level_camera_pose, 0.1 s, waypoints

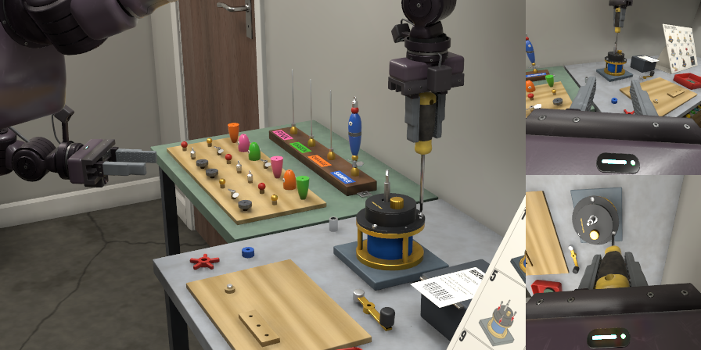R 241 452 1328, -1 100 0, 91 1 42, 33. L -228 531 1443, 98 0 -20, -20 0 -98, 49. Base. Camera 693, -1 36 93, 100 4 0
R560613582499600500591501542033 L443633611598500480480500402049 B500500500

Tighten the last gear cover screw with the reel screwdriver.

R560613583499600499586501551000 L443633611598499480480500402049 B500499500
